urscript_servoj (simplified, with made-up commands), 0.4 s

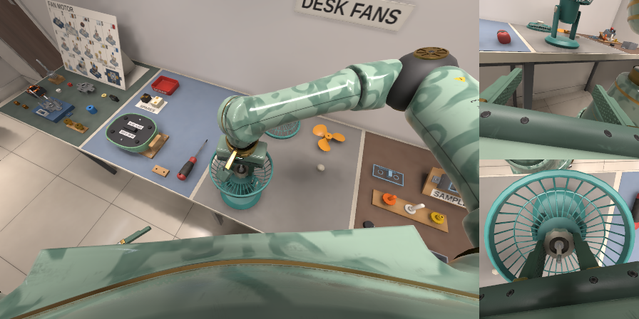R joints 85 17 -101 114 105 -97 144, 333 -23 169, 0 0 -100, 27 96 0, 42. L joints -37 25 4 80 162 -87 63, 162 255 10, 54 -84 -7, -84 -54 -4, 110. Torso joints 405. Base. Camera 110 -4 624, 49 -3 -87, -6 -100 0
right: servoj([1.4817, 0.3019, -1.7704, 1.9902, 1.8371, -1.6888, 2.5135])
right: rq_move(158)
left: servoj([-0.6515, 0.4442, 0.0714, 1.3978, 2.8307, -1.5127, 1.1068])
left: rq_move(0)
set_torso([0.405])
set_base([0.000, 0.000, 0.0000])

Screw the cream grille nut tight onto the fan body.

right: servoj([1.4882, 0.2940, -1.7795, 1.9919, 1.8368, -1.6928, 2.5420])
right: rq_move(123)
left: servoj([-0.6521, 0.4444, 0.0716, 1.3988, 2.8302, -1.5118, 1.1069])
set_base([0.000, 0.000, 0.0002])
